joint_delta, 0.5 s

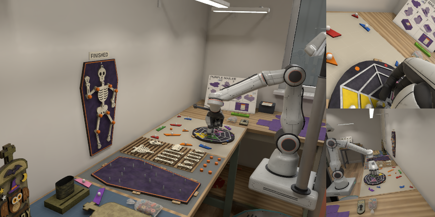R joints -18 -2 122 -63 76 87, 509 5 15, 1 0 -100, 33 -94 0, 5, tips 24 48 153, 26 85 155, 9 64 90, -14 60 80, -31 59 73. Torso joints 306. Base. Camera -127 1537 641, 52 -81 -28, -83 -56 5

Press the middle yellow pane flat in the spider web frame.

R476519457497539486495t500506501i500494501m499498515r500497513l501496512 B500500500
